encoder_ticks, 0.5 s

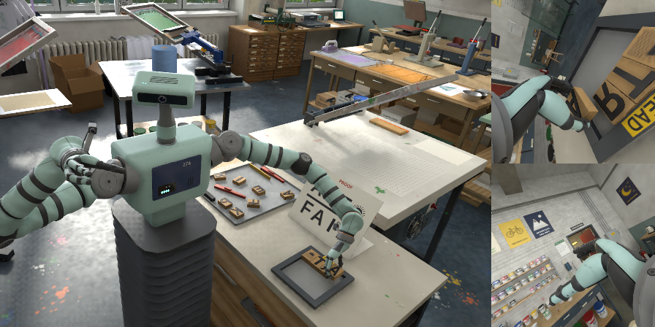R joints 30 82 30 132 66 -83 147, 397 -346 677, 88 48 3, 44 -82 35, 81, tips 13 -10 103, 18 89 104, 3 90 105. L joints 50 68 -73 57 -56 67 40, 497 426 61, 29 0 -96, -2 100 -1, 55, tips 12 -7 105, 18 -74 106, 3 -74 105. Torso joints 359. Base. Camera 1043 -560 1083, -65 58 -49, 63 77 9
2394,2984,2384,3551,2797,1102,3724,81,13,-10,103,18,89,104,3,90,105,2618,2822,1223,2700,1411,2815,2505,55,12,-7,105,18,-74,106,3,-74,105,359,0,0,2048

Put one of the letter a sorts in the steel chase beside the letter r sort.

2394,2983,2383,3551,2796,1103,3724,81,13,-10,103,18,89,104,3,90,105,2622,2800,1222,2656,1412,2832,2478,40,13,-29,102,17,-61,105,3,-65,104,359,0,0,2048
